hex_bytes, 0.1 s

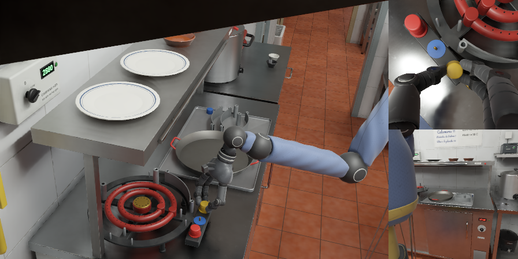R 95 992 1161, -30 94 -19, -50 2 87, 21, tips 0 -22 176, 15 22 178, -15 21 176. Base. Camera 1070, 3 51 86, 100 -5 0

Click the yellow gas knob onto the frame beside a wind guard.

80B7FE7DF800800800F59800800800800800800800800800800800800
